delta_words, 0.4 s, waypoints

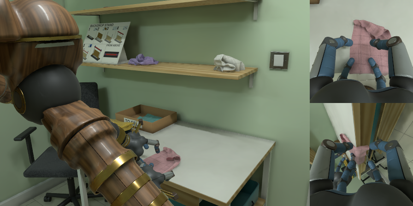R -19 595 908, 25 52 82, -88 47 -3, 75, tips 0 -47 179, 47 0 179, 0 47 179, -47 0 179. L -54 572 1108, 49 67 56, 84 -52 -11, 77, tips 0 48 179, 48 0 179, 0 -48 179, -48 0 179. Base. Camera 617, -1 28 96, 100 4 0

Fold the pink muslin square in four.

R right 0t500500500i500500500m500499500r500500500 L down 2 away 1 open 3t500502500i502500500m500498500r498500500 B500500500
